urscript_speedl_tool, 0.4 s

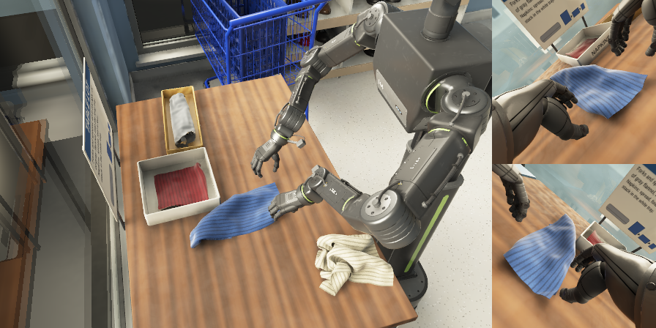R 39 1024 900, 2 99 -14, -92 -3 -39, 41, tips 13 13 104, 18 67 105, 3 67 105, -11 67 102, -23 69 92. L 85 1024 739, -3 99 14, 100 3 1, 42, tips 13 -12 104, 18 -67 105, 3 -67 105, -11 -67 102, -24 -68 92. Base. Camera 1906, -2 74 68, 100 3 0

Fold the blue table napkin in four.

speedl(in_tool([0.002, 0.013, 0.029, 0.02, -0.02, -0.07]), a=5) # right
rq_move(123) # right
set_thumb([0.000, 0.000, 0.000]) # right
set_index([0.000, 0.000, 0.000]) # right
set_middle([0.000, 0.000, 0.000]) # right
set_ring([0.000, 0.000, 0.000]) # right
set_little([0.000, 0.000, 0.000]) # right
speedl(in_tool([0.000, 0.000, 0.000, 0.00, 0.00, 0.00]), a=5) # left
rq_move(119) # left
set_thumb([0.000, 0.000, 0.000]) # left
set_index([0.000, 0.000, 0.000]) # left
set_middle([0.000, 0.000, 0.000]) # left
set_ring([0.000, 0.000, 0.000]) # left
set_little([0.000, 0.000, 0.000]) # left
set_base([0.000, 0.000, 0.000])
